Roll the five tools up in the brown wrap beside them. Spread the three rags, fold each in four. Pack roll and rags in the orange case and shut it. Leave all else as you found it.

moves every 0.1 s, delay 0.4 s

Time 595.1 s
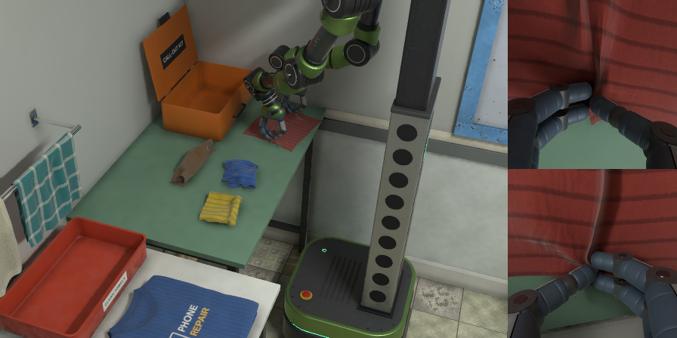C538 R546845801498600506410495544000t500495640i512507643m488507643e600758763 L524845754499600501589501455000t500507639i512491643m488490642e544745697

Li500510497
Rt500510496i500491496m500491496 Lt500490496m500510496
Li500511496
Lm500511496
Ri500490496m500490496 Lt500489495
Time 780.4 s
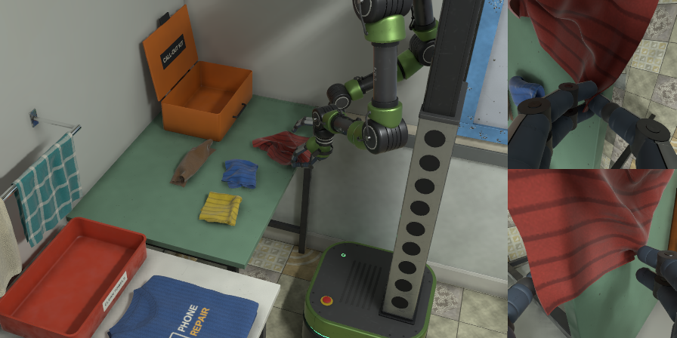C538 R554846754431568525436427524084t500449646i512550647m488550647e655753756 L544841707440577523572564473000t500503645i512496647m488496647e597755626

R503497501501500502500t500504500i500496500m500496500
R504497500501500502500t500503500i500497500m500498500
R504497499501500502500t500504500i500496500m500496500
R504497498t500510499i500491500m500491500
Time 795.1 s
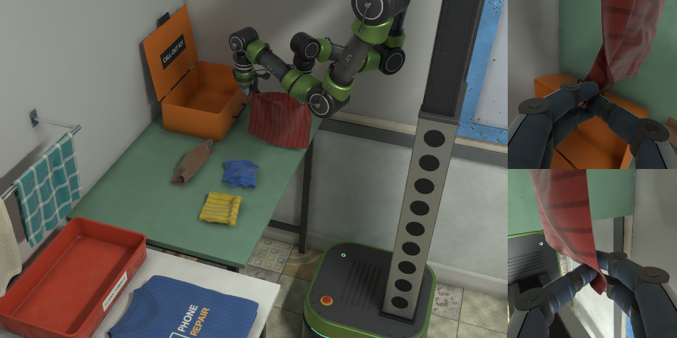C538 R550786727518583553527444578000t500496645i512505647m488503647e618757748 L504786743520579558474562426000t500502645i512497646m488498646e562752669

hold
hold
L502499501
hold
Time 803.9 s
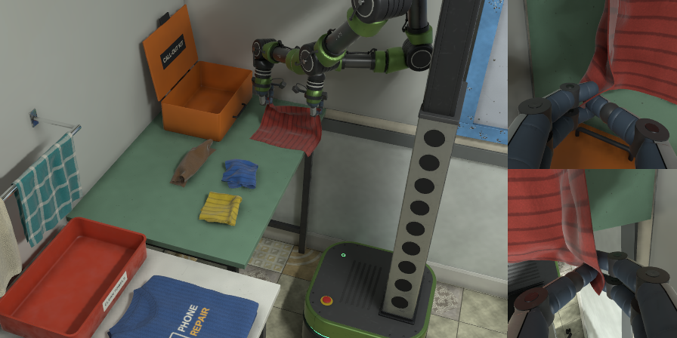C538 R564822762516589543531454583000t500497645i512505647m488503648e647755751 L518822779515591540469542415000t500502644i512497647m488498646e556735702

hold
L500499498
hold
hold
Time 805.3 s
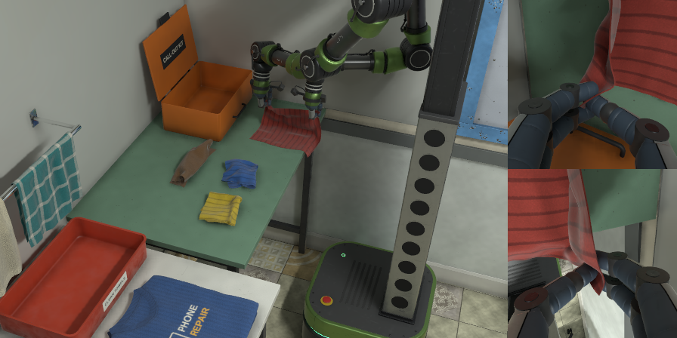C538 R563823758516589543531454583000t500497645i512505647m488503648e645756752 L517822775515590541469544416000t500502644i512497647m488498646e557738697

R495505487 L495505487502500500500
R495506487501500500500 L495506487502500500500
R494507487501500500500 L496507487503500500500
R495508487502500500500 L495507487503500499500
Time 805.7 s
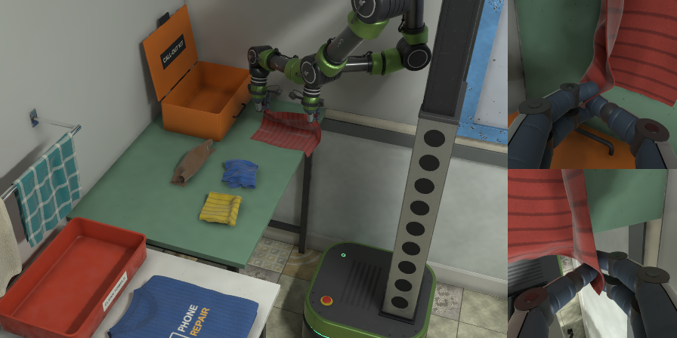C538 R561824755516588545531452582000t500497645i512505647m488503648e643756753 L515824772516589543469546417000t500502644i512497647m488498646e557740694

R495509487 L495509486503500499500
R496510488501500499500 L495510487
R495510488501500499500 L495510488502500499500
R496511489502500499500 L496510489502500499500
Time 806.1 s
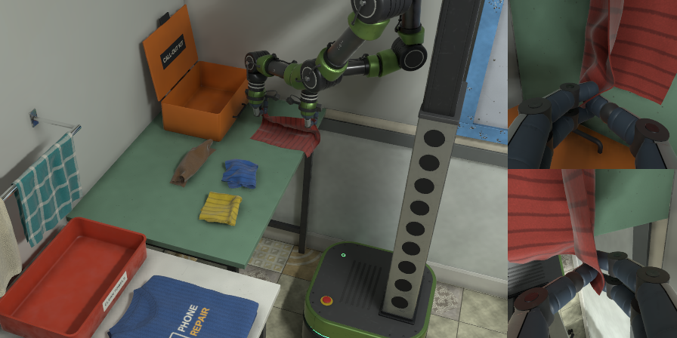C538 R559827750517587546530451582000t500497645i512505647m488503648e640757754 L513826767517588545470548418000t500502644i512497647m488498646e557742690

R496511489 L497511489
R497511490502500500500 L497511489502500500500
R498511490502500500500 L498511490502500500500
R498511491502500500500 L498511491503500499500
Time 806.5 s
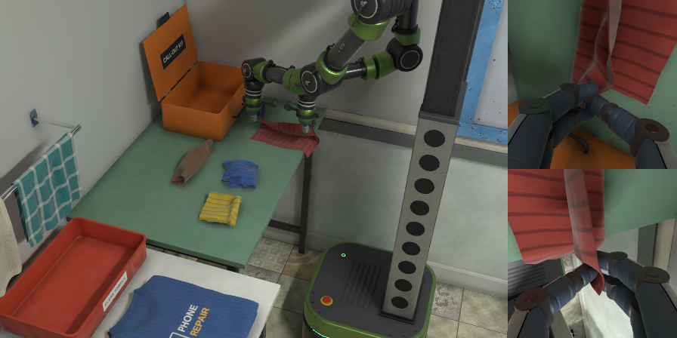C538 R557830746518586548530449581000t500497645i512505647m488503648e636757754 L511830763518586548470551419000t500502644i512497647m488498646e557744687

R498511492 L498511492
R498511492501500500500 L498511492
R498511492 L498510493
R499510493 L499510493
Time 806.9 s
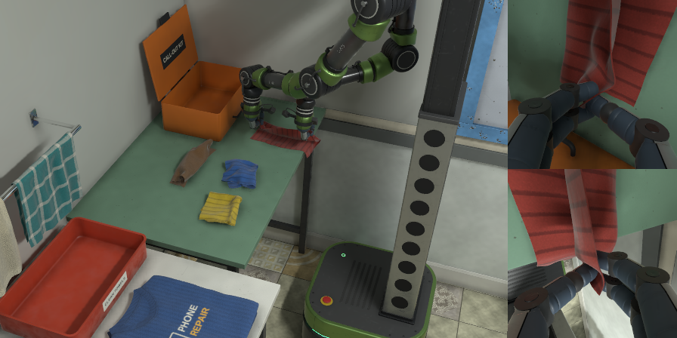C538 R556835743518584550529446579000t500497645i512505647m488503648e631758753 L510834760519584550471554421000t500502644i512497647m488498646e556745685

R499509494 L499509493
R500508495 L499508494
R500505496
R500502498500500500500 L500502498
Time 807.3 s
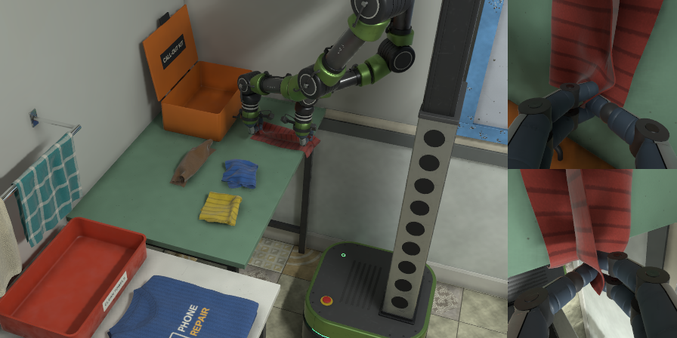C538 R555838740519584551529446579000t500497645i512505647m488503648e628758752 L509838757519584551471555421000t500502644i512497647m488498646e555745684

R500500499
hold
hold
hold
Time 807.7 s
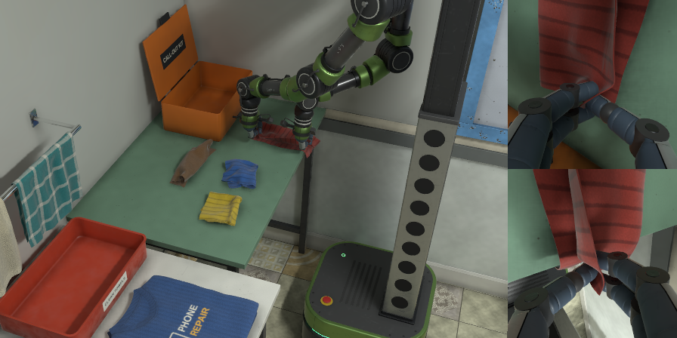C538 R554841739519584551529446579000t500497645i512505647m488503648e627758752 L508841756519584551471555421000t500502644i512497647m488498646e554744684

Rt500519489i500484492m500483490 Lt500482490i500516492m500515492
Rt500509494i500492495m500492494 Lt500492495i500507496m500506496
Rt500495499i500503499m500505498 Lt500506500i500495499m500494499
Rt500489501i500509500m500510499 Lt500513501i500489500m500489500
Rt500487502i500509501m500511500 Lt500514502i500489500m500490501
Ri500507501 Lt500511501i500491500
Rt500497500i500503500m500503500 Lt500503500i500497500
hold
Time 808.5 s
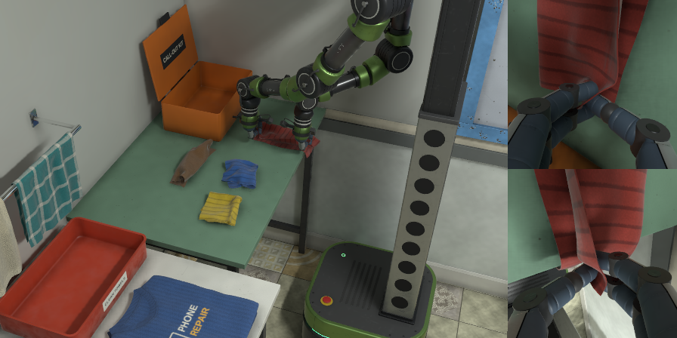C538 R554841739519584551529446579000t500496644i512506646m488505647e626758752 L508841756519584551471554421000t500503644i512496646m488496646e554744684

Rt500495500i500506500m500506500 L501499499501500500500t500505500i500495500m500493500
R500498498501500499500t500494500 L500498498
R499497497502500499500t500494500i500506500m500506500 L500496496502500499500t500506500i500494500m500493500
R499495494503500499500t500490500i500510500m500510500 L499494494503500499500t500510500i500489500m500489500
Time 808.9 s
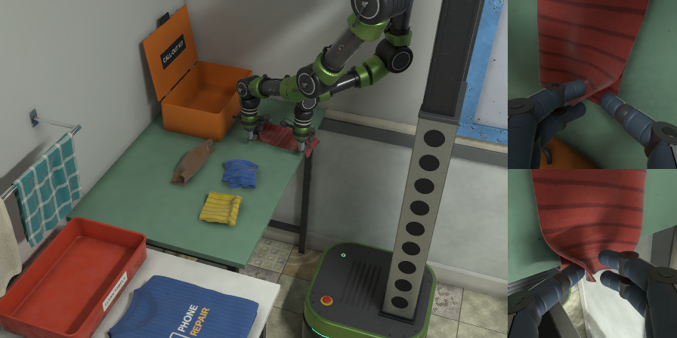C538 R554841739519584551529446579013t500484645i512514646m488514646e626758752 L508841756519584551471555421013t500516645i512485646m488487647e554744684

R499494492503500499500t500494500i500506500m500506500 L499494492504500499500t500506500i500494500m500494500
R498493491503500499500t500489500i500511500m500511500 L498493492t500511500i500489500m500489500
R497493491t500495500i500505500m500505500 L498493491t500505500i500495500m500495500
R497493491501500500500t500492500i500508500m500508500 L497492491501500500500t500508500i500492500m500492500
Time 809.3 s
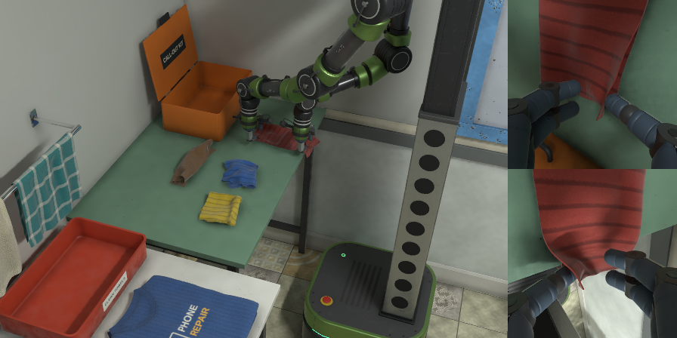C538 R554840738520583553529444578029t500476645i512522646m488522646e625758751 L508840755520583553471556422029t500524645i512478646m488478647e555745683

R498492491 L498492491
R499492492t500494500i500506500m500506500 L498492492t500506500i500494500m500494500
R498491493t500496500i500505500m500505500 L499491492t500504500i500495500m500495500
R498491493t500497500 L498490493t500503500
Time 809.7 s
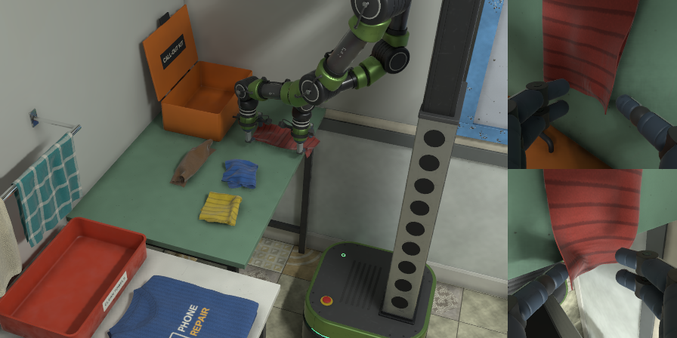C538 R553838736520581555528442576045t500468646i512530647m488530646e623758750 L507838752520581555472558424045t500532645i512470646m488469647e556747680

R498490494t500498500i500503500m500503500 L499490493499500500500t500502500i500497500m500497500
R499489494499500500500 L499489495
R499488495t500498500 L500489496t500502500
R500489496499500501500i500501500m500501500 L499488496499500500500t500501500
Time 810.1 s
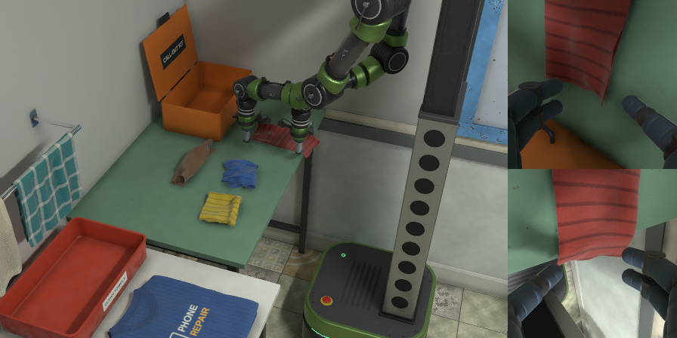C538 R552836733520581555528442576058t500462646i512537647m488537646e622758750 L506835750520581555472559424058t500538645i512463646m488463647e558748676

R500489496499500501500i500501500m500502500 L500489496t500501500i500499500m500499500
R500489496 L499489495498500501500t500501500
R499489496499500500500i500501500m500501500 L500489496i500499500
R500491497499500500500 L499491497
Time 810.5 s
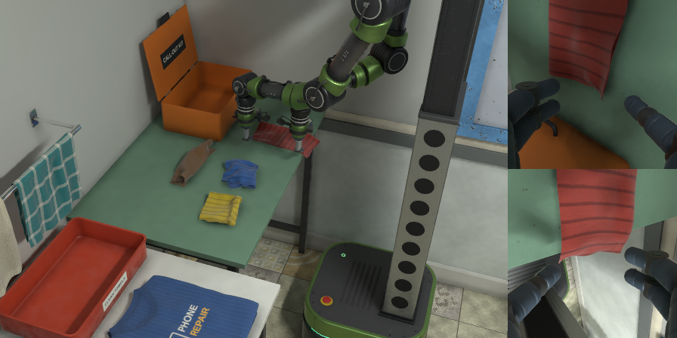C538 R551831731520582554528442577062t500460646i512539647m488539646e622758750 L505831748520581554472558424062t500540645i512461646m488461647e559750674

R500494497 L500493498
hold
R500498499
hold
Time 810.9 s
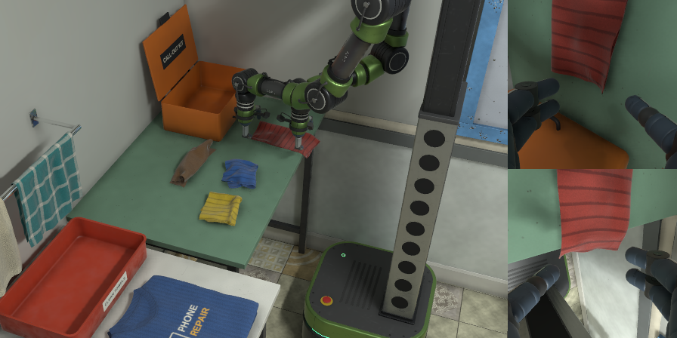C538 R551828729519583553529444577064t500459646i512540647m488540646e622758750 L505827746520583553471556423063t500541645i512460646m488461647e560750673

hold
hold
hold
hold
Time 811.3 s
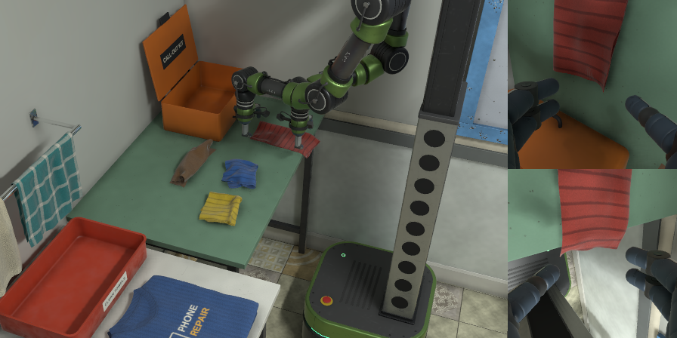C538 R550827729519583553529444578064t500459646i512540647m488540646e622758750 L505826746520583553471556423063t500541645i512460646m488460647e560750673

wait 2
R502499501500497500500t500499500i500501500m500501500 L500499497499500501500t500501500i500499500m500499500
R503499502500492500500t500498500i500502500m500502500 L498498493498500502500m500498500
R505499504500487500500 L495496487497499503500
R506498506501483500500t500498500i500502500m500502500 L493495482497499503500t500501500i500498500
R506497506501481500500i500502500 L491495480497498504500
R506497506501480500500t500498500i500502500m500502500 L491495479496498504500t500501500m500499500
R506498506501480500500 L491495479496499504500t500501500
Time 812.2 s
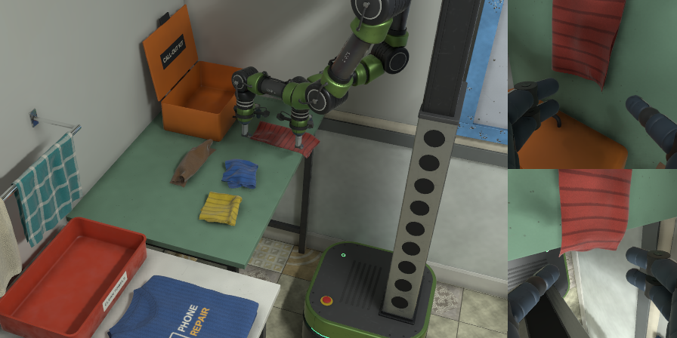C538 R551827729518583553526444579065t500458646i512540647m488541646e623758750 L504826745519583552471555422064t500542645i512460646m488460647e561751673

R506498507501480500500t500498500i500502500m500502500 L491494479496499504500t500501500m500499500
R507498508501480500500 L491495479496499504500
R507498507501480500500t500498500i500502500m500502500 L491495480496498505500t500501500i500499500m500499500
R507498507501480501500 L491496480496498505500
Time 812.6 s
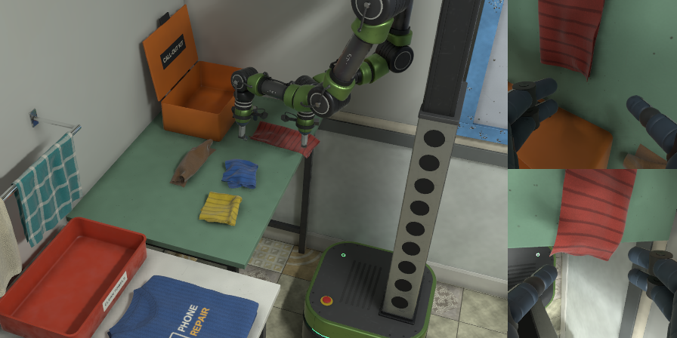C538 R552826732505582557508443582069t500457646i512542647m488542646e627758752 L501825739514586549470551419066t500542645i512459646m488459647e562752670

R506499507502480501500t500497500i500503500m500503500 L491496480496499504500t500502500i500498500m500498500
R507501508502480501500t500498500m500502500 L490496480496499504500
R507503509502480501500t500497500i500503500m500503500 L490497480495499504500
R508504509502480501500 L490499480495499504500m500499500
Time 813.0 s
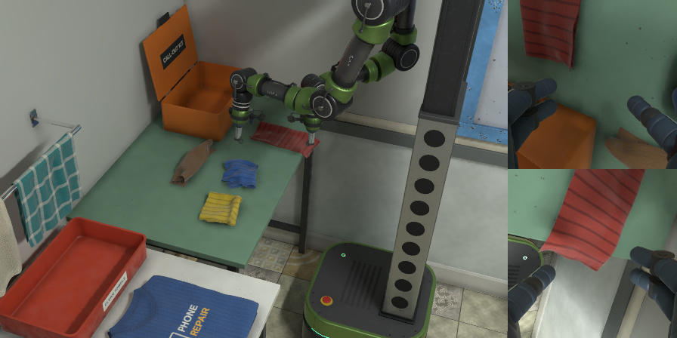C538 R554826734491582557488442581072t500455646i512544647m488544646e633757755 L497823731509589545469546417068t500543645i512458646m488458647e564753667

R508505509502480502500t500497500i500503500m500503500 L489499480495499505500t500501500i500498500m500498500
R508505509502480502500t500498500i500502500 L489500480495499505500
R508506510503480502500t500498500i500503500m500503500 L490500480495499505500t500502500
R509506510503480502500t500498500m500502500 L490500480495499504500
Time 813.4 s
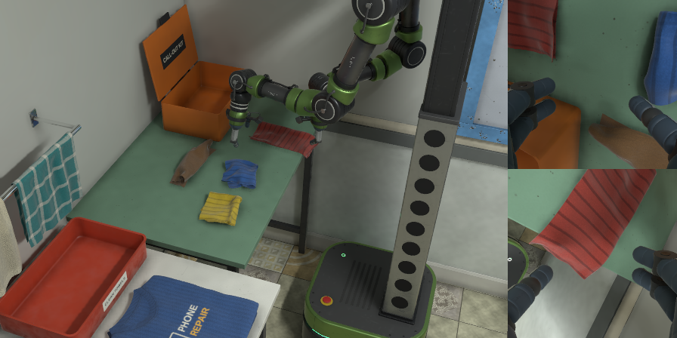C538 R556826737474580554467440573078t500452646i512547647m488547646e641756759 L493822723503592540468539414071t500545645i512457646m488457647e565754664

R509507510503480502500t500497500i500503500m500503500 L489500480495499504500t500502500i500498500m500499500
R508507509502480503500t500498500m500502500 L488500480495500504500
R508508509502480503500t500497500i500503500m500503500 L489500480495500504500m500498500
R507511508503481504500 L489500480495500505500t500501500
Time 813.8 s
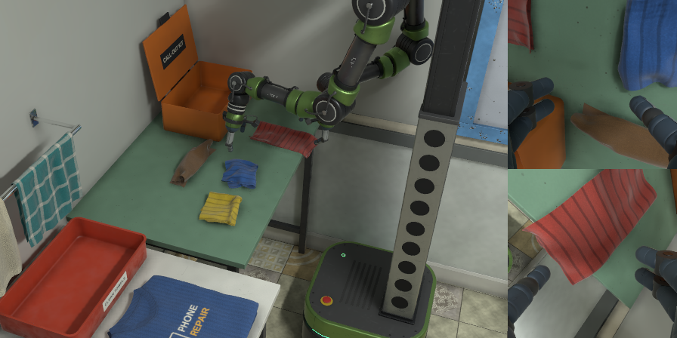C538 R558828740462578549453438563083t500450646i512549647m488549647e646755762 L489822717498594535467533411073t500546645i512455646m488455647e566754663

R507515506504482505500t500496500i500504500m500504500 L489500480495499505500t500501500i500499500m500498500
R506522504505483507500 L489500480495499505500t500501500
R505527502505483508500t500496500i500504500m500504500 L489500481495499504500t500501500i500498500
R504526500504486508500 L491501484495499503500t500501500
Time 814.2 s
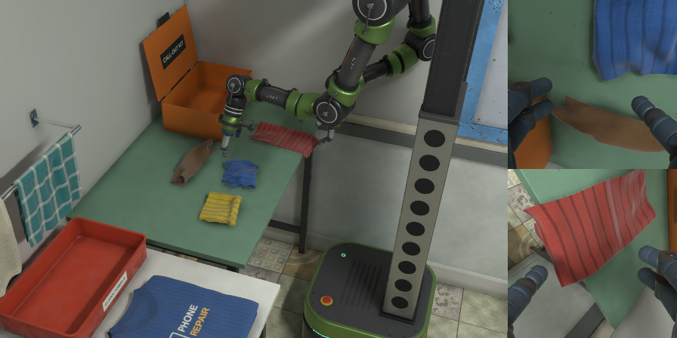C538 R560830744448576540441435548088t500447646i512552647m488552647e654753764 L484823710494595529466526410076t500547645i512454646m488454647e566754662

R503521499503489507500 L493500487496499503500
R503513499
hold
hold
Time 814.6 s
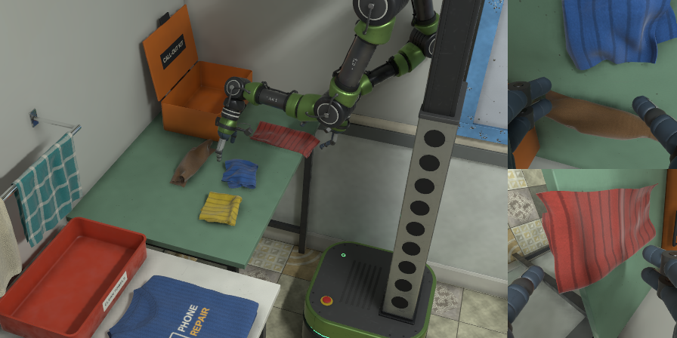C538 R562837745435569531438428530096t500443646i512556647m488556647e658751767 L480823703488596524465518408078t500548645i512453646m488453647e566754661

L501500499
hold
hold
R499502500500500501500t500504500i500497500m500497500
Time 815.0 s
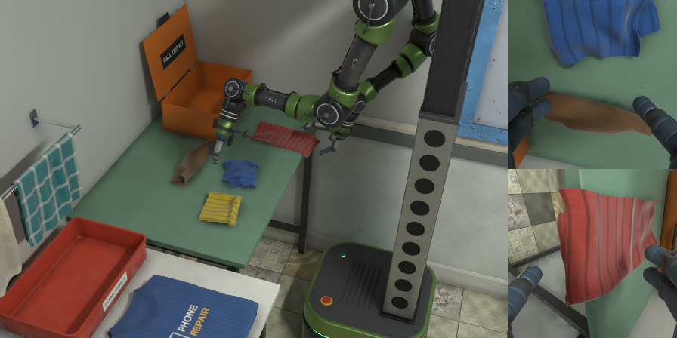C538 R562843745428564527440423522099t500441646i512557647m488557647e658750768 L478823700485597520466514407079t500549645i512452646m488453647e566754661

R498506500501500503500t500503500
R497510501502500504500t500504500i500497500m500497500
R495512501502500505500t500512501i500490501m500490501
R492510502t500504500i500497500m500497500
R489507503501500503500t500498500i500501500m500501500
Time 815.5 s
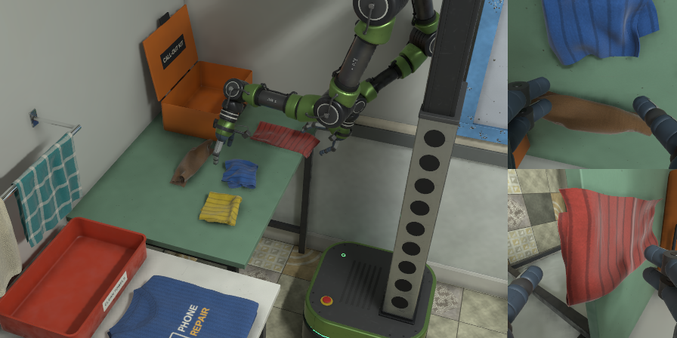C538 R562844745428564527440423522096t500443646i512556647m488556647e658750768 L478823700485597520466514407079t500549645i512452646m488453647e566754661

R487504505t500495499
R485502505
R484501505
R485501505
